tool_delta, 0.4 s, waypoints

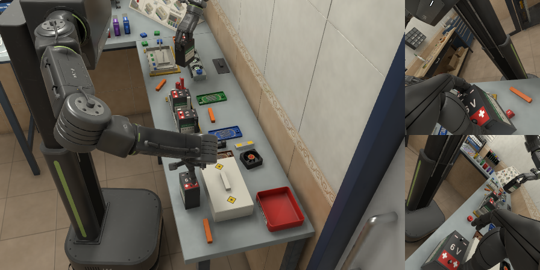R -32 834 721, 0 100 0, -28 0 96, 80, tips 12 -7 104, 19 86 105, 6 86 106, -8 34 56, -18 32 50. L -65 777 1327, 0 100 0, 55 0 83, 64, tips 13 -2 105, 20 -78 105, 6 -78 105, -8 -36 47, -18 -35 43. Base. Camera 1886, 0 69 72, 100 -1 0

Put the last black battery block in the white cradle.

R500500500500500500501t500500500i500501500m500500500l501500500 L461407496500500567485t502466495i498519500m499518497r500500500l500500500 B500500500
